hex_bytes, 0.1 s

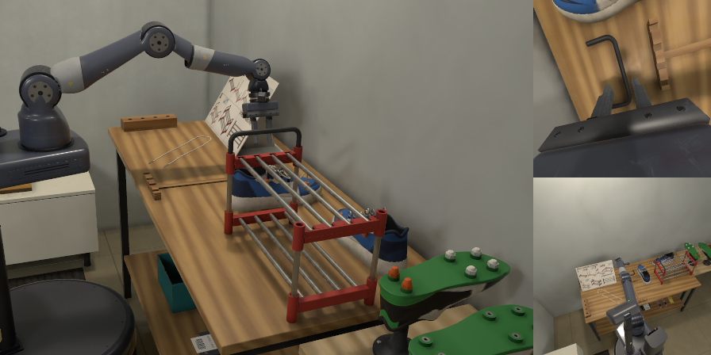R 21 649 1830, 12 95 -28, -92 0 -39, 36. Base. Camera 765, 2 39 92, 100 -5 0

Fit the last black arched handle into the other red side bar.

8038078E3800800800ACC800800800
